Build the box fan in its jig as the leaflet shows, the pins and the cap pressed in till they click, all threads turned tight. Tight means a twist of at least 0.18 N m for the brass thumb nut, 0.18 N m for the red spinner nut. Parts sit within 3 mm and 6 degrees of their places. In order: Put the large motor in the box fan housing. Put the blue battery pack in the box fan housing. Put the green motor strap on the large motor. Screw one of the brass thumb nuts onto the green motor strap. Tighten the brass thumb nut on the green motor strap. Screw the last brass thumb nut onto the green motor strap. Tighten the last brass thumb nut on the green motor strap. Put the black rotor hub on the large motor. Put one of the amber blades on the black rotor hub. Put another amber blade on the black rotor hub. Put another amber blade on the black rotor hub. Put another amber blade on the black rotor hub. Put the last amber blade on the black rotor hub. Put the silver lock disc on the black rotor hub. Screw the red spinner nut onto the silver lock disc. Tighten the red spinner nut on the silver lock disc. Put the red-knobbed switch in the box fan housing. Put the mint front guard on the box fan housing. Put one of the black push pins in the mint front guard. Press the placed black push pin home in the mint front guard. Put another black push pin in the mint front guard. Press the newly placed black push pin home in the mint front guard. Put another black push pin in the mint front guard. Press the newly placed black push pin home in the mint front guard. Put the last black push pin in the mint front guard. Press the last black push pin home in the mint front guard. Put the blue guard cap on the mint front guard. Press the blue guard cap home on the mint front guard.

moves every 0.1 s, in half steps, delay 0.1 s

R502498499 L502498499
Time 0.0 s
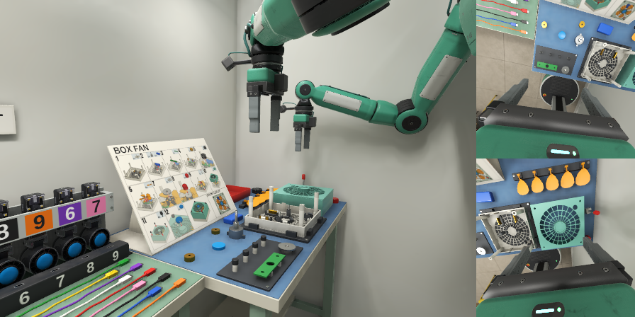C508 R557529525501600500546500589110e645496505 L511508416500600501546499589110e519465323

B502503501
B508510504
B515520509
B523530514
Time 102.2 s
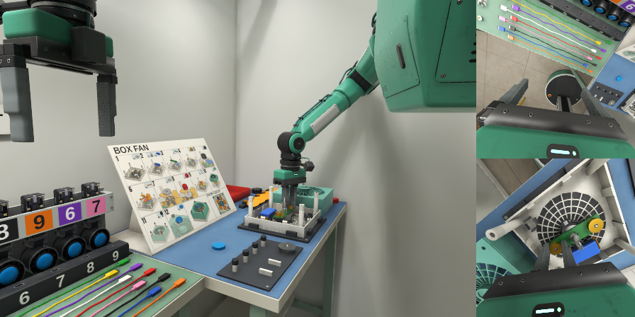C508 R539574487500600500417500444024e607463515 L444508339500600501530499595110e467472251

R501498499500618500500
R501498499500620497500
R501498499500620497500
R501498499499620499500e496500501
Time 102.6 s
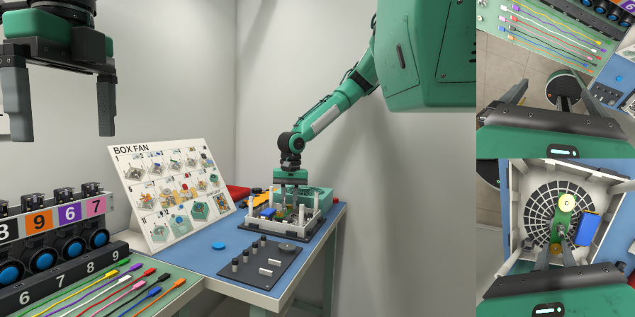C508 R539574487500600500403500523024e608464515 L444508339500600501530499595110e467472251

R503498497500620500500
R503498497500620497500
R503498497500622497500
R503498497499622499500
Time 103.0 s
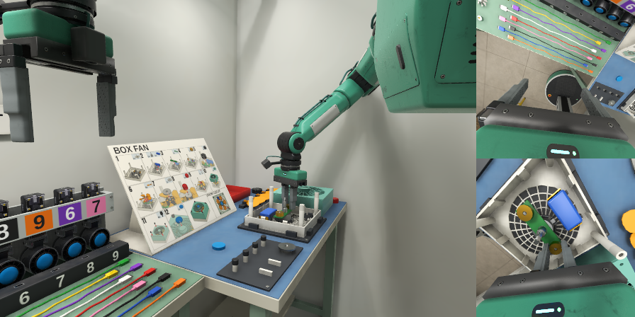C508 R538574487500600500454500589024e608464515 L444508339500600500530499595110e467472251

R503498497499620499500
R503498497499620499500
R503498497499620499500
R504498496499620499500
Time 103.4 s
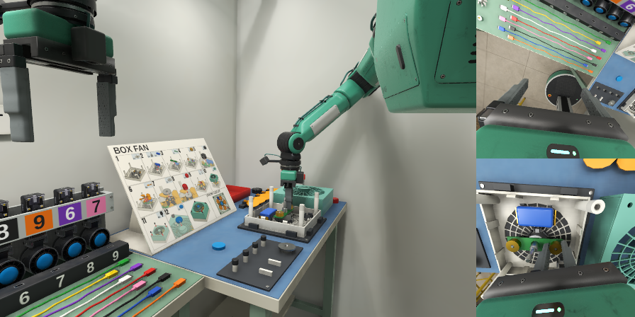C508 R538574487500600500538500593024e608465515 L444508339500600500530499595110e467472251

R504498496499620499500
R503498494499620499500
R503500494499620499500
R503500494500620500500
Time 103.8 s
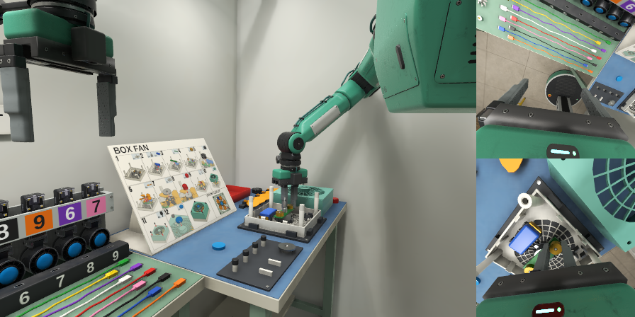C508 R539574487500600500595500532024e609465515 L444508339500600500530499595110e467472251

R503500494499620499500e497504500
R503500494499620499500
R502500496499620499500
R502500496499594499500
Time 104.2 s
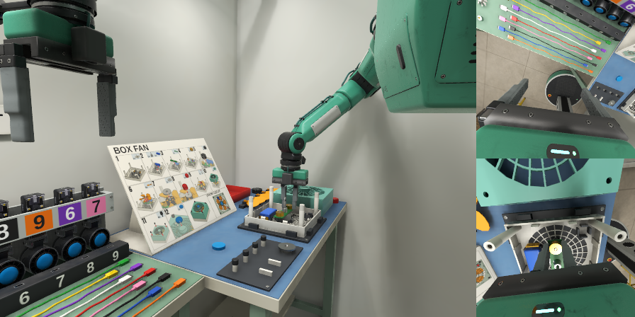C508 R539574487500600500586500449024e609465515 L444508339500600500530499595110e467472251

R500500494500548500500
R500498494500514500500
hold
hold
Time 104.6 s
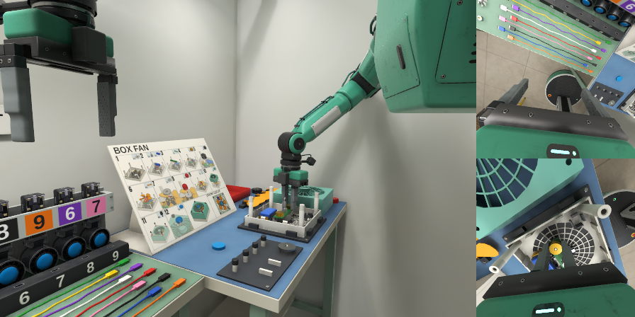C508 R539574487500600500566500424024e610466514 L444508339500600500530499595110e467472251

R502498496500500500510
hold
hold
hold
R501498499500472500500
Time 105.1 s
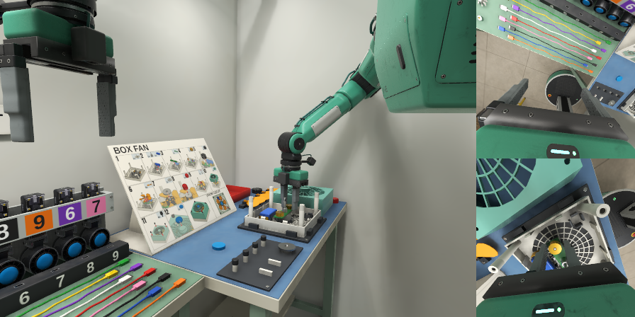C508 R539574487500600500565500424034e610466515 L444508339500600501530499595110e467472251

R500498500500428500500
R500498500500394500500
R501498499500382500500
R501498499499380501500
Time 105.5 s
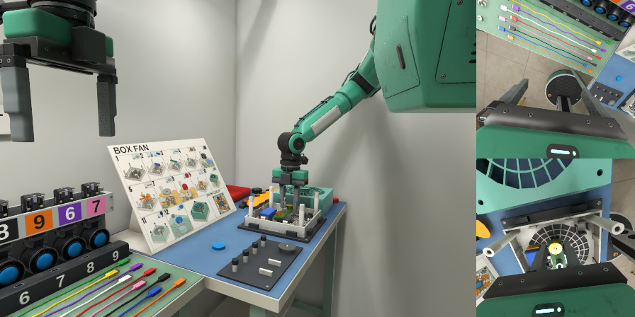C508 R539574487500600500591500459034e609466515 L444508339500600500530499595110e467472251

R500498497499380501500
R501498499501380501500
R501498499501380501500
R501498499501380501500
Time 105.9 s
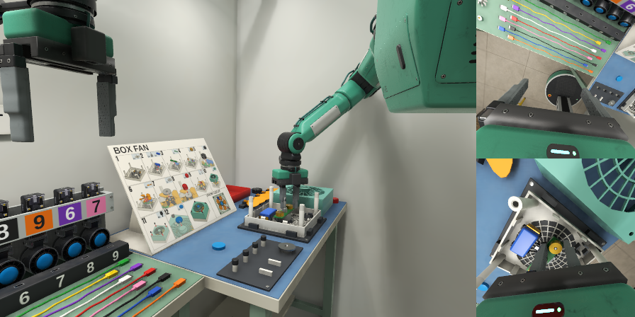C508 R539574487500600500591500542034e609465515 L444508339500600501530499595110e467472251

R500498497500380500500e491498502
R500498497500380500500
R500498500500380500500
R501500499500380500500
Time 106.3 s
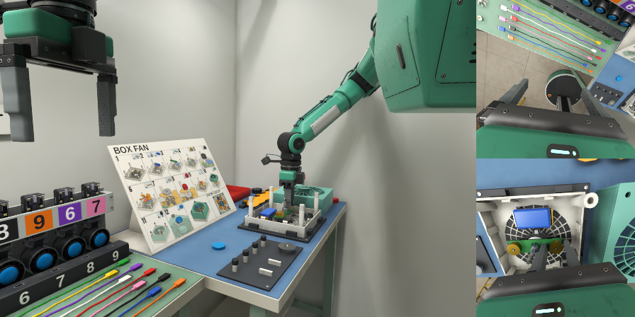C508 R538574487500600500528500596034e608465515 L444508339500600501530499595110e467472251

R503498497501380501500
R500498497500380503500
R501498499499380501500
R501498499500380500500
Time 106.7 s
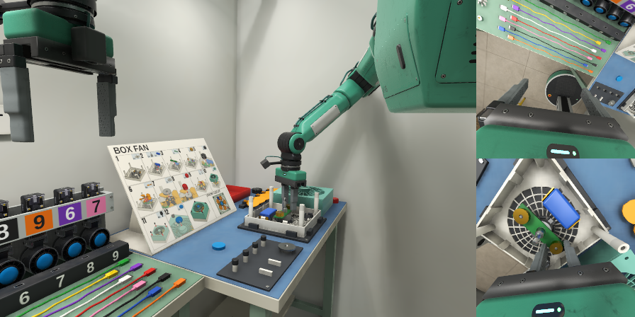C508 R539574487500600500445500584034e608464515 L444508339500600501530499595110e467472251

R501498499501380501500
R501498499501380501500
R501498499501380501500
R501498499500380500500
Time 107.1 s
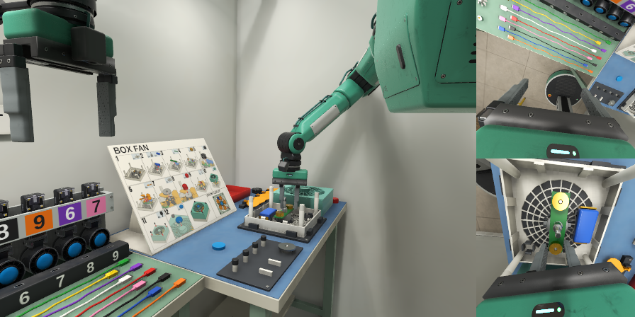C508 R539574487500600500401500514034e608464515 L444508339500600500530499595110e467472251

R501498499500380500500
R501498499500406500466
R502498496500452503500
hold
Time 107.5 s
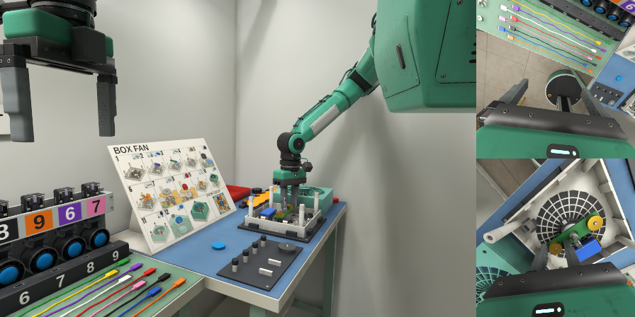C508 R539574487501600500421500439034e607464515 L444508339500600500530499595110e467472251

R500498497500498500500
R500498497500526500500
R500498497500572500500
R500498497500606500500e496500501
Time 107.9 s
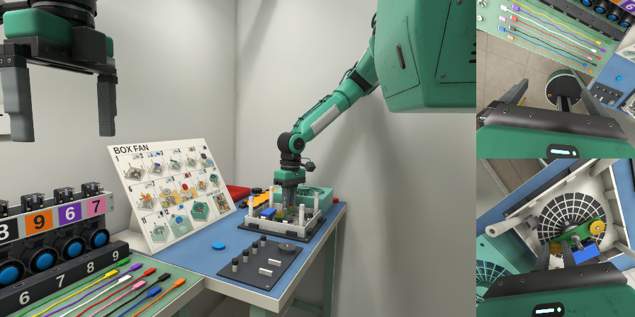C508 R539574487500600500421500438024e607464515 L444508339500600500530499595110e467472251

R500498497500618500500
R500498497499620499500
R501498499499620499500
R501498499499620499500
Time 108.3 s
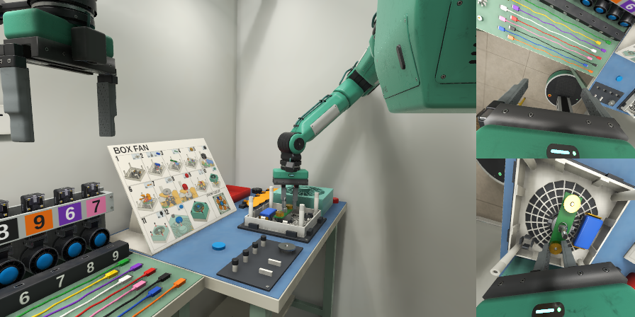C508 R539574487500600500401500513024e607464515 L444508339500600500530499595110e467472251

R501498499500620497500
R501498499500620497500
R503498497499620499500
R503498497500620500500
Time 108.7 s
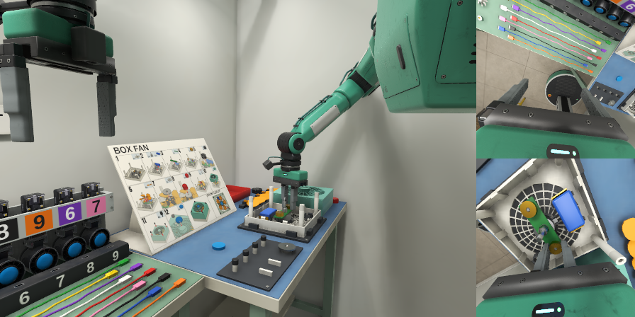C508 R539574487500600500445500584024e608464515 L444508339500600501530499595110e467472251

R503498497499622499500
R503498497499620499500
R503498497499622499500
R503498497499620499500e496500501
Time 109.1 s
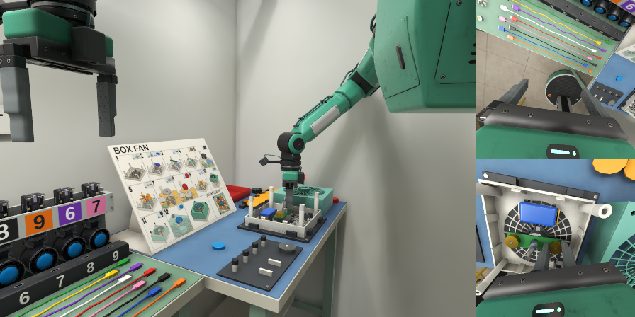C508 R539574487500600500527500596024e608465515 L444508339500600501530499595110e467472251

R503498497499620499500
R503498497499622499500
R502500496499622501500
R502500496499620501500
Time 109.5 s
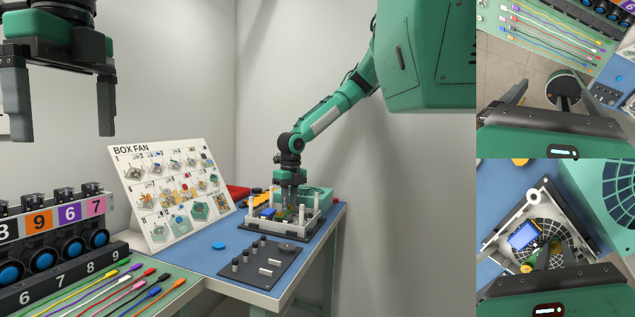C508 R539574487500600500591499542024e608465515 L444508339500600500530499595110e467472251

R502500496500620500500
R502500496497620500500
R502500496497620500500
R502500496500596500500
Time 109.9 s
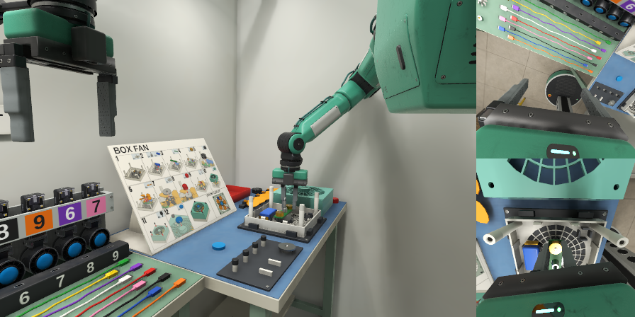C508 R539574487500600500591500460024e609466515 L444508339500600501530499595110e467472251

R502500496500550500500
hold
hold
R502500496497500500510
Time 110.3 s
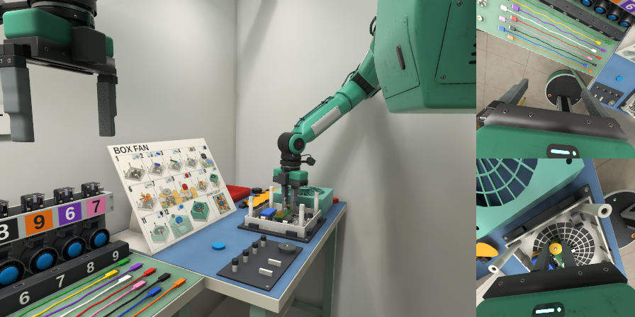C508 R539574487500600501566500425024e610466514 L444508339500600500530499595110e467472251

hold
hold
hold
R500500500500490500500
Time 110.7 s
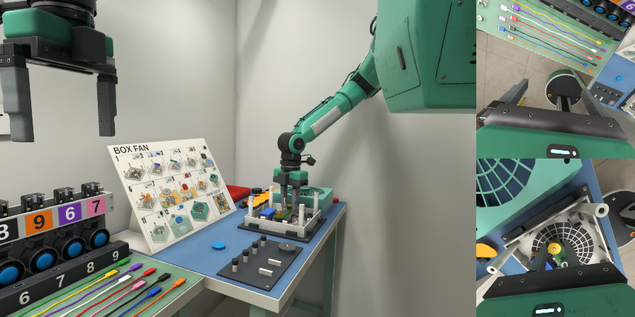C508 R539574487500600500565500424034e610466514 L444508339500600501530499595110e467472251

R500500500501450501500
R500500500501408501500
R501500499499384501500
R500500497499380501500
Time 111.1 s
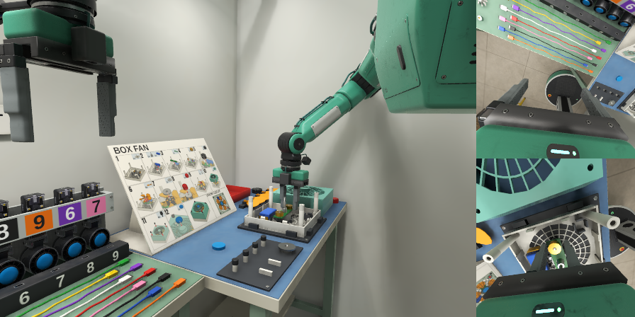C508 R539574487500600500586500449034e610466515 L444508339500600501530499595110e467472251

R500500497500380500500
R500500497501380501500
R500500500501380501500
R501500501501380501500e494494503
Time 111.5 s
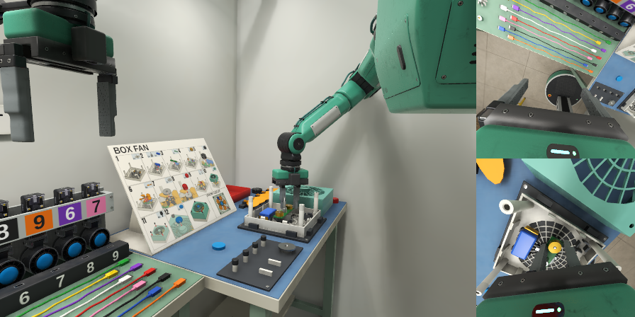C508 R539574486500600500595500532034e609466515 L444508339500600501530499595110e467472251

R500500500500380500500
R500500500500380500500
R501500499499380501500
R503500497500380500500
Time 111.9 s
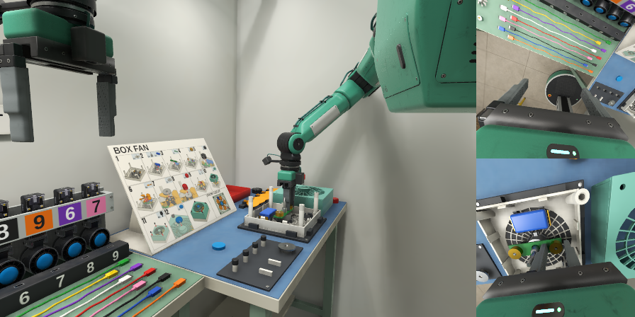C508 R538574487500600500538500593034e608465515 L444508339500600500530499595110e467472251

R503500494500380500500
R502500493500380500500
R500500497499380501500
R499500499499380501500
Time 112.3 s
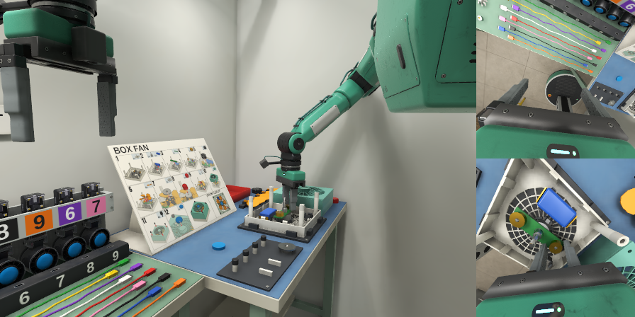C508 R539574487501600500455500589034e608464515 L444508339500600501530499595110e467472251

R500500497499378501500
R502500496500378503500
R501498499501380501500
R503496497501380501500
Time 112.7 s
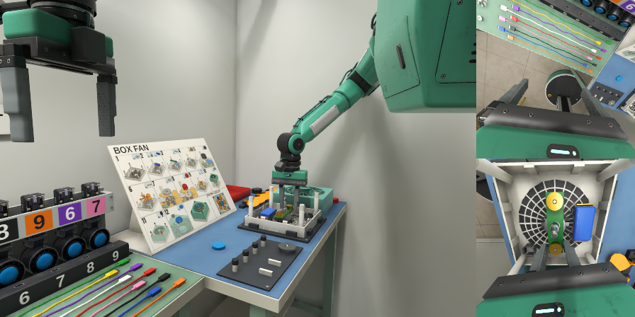C508 R538575487500600500403500524036e607464515 L444508339501600500530499595110e467472251

R503498492500378500500
R502500496500386500466
R500500500500428500500
hold
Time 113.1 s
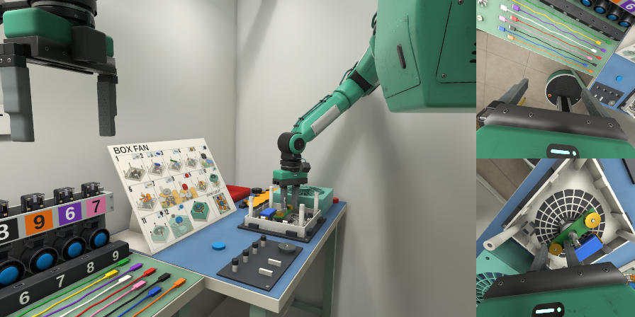C508 R539574487500600500417500444025e607464515 L444508339500600501530499595110e467472251

R500500500499494501500
R499500499499506501500
R499500499500546500500e494498503
R499500499500590500500
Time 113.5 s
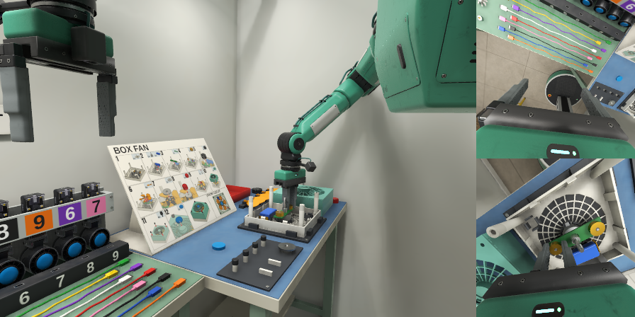C508 R539574487501600500424500435024e607464515 L444508339500600501530499595110e467472251

R500500500500614500500
R500500500500618500500
R500500500500618500500
R503500500500618500500
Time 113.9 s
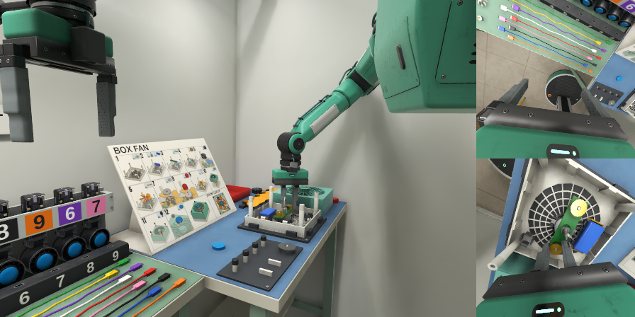C508 R539574487500600500400500499024e607464515 L444508339500600501530499595110e467472251

R503500500500618500500
R503500500499618499500
R503500500500618497500
R504500499499616499500
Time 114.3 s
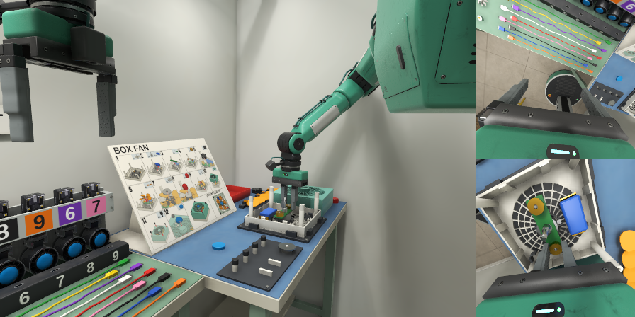C508 R538574487500600500432500574024e608464515 L444508339500600501530499595110e467472251

R504500499499618499500
R504500496499618499500
R504500496499618499500
R504500496499616499500
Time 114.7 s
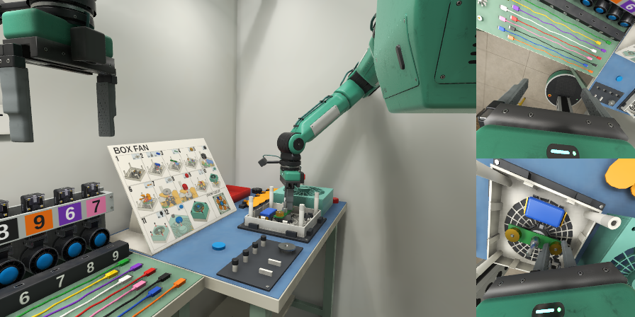C508 R538574487499600500509500600024e608465515 L444508339500600501530499595110e467472251

R506500495499616499500
R505498493499616499500e496500501
R505498493497616500500
R502498496497618500500
